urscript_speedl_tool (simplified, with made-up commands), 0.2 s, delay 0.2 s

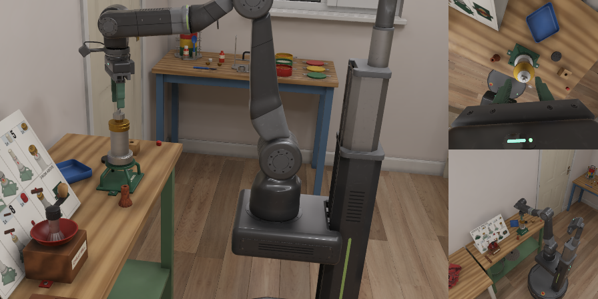R -277 479 1447, -1 100 0, -40 0 92, 49. Base. Camera 737, 2 39 92, 100 -5 0

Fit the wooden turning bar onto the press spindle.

speedl(in_tool([0.115, -0.215, 0.000, -0.16, 0.26, -0.67]), a=5)
rq_move(142)
set_base([0.000, 0.000, 0.00])
